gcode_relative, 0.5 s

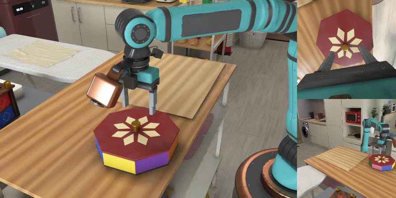R 585 481 140, 0 0 -100, -99 11 0, 78. Base. Camera 288 1107 579, 34 -79 -52, -93 -38 -2

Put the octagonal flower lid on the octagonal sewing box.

G91 G1 X-45.8 Y-42.1 Z42.4 A0.0 B0.0 C0.0 S79.9
